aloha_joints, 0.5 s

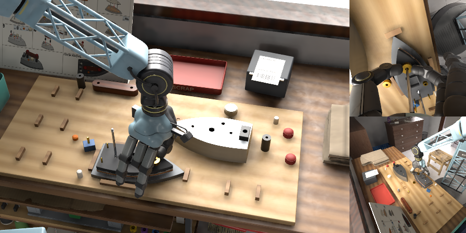R joints -9 59 -61 120 67 54 128, 480 -328 51, -6 5 -100, -75 66 8, 18, tips 0 -23 157, 30 95 176, 0 18 159, -30 95 176. Torso joints 520. Base. Camera -401 -324 1088, 71 -5 -71, -8 -100 -2
[-0.157, 1.022, -1.063, 2.096, 1.176, 0.945, 2.232, 0.12, 0.000, -0.023, 0.157, 0.030, 0.095, 0.176, 0.000, 0.018, 0.159, -0.030, 0.095, 0.176, 0.520, 0.000, 0.000, 0.000]

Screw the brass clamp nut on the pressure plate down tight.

[-0.156, 1.023, -1.061, 2.098, 1.185, 0.942, 2.237, 0.15, 0.000, -0.028, 0.157, 0.030, 0.096, 0.176, 0.000, 0.022, 0.159, -0.030, 0.095, 0.176, 0.519, 0.000, 0.000, 0.000]
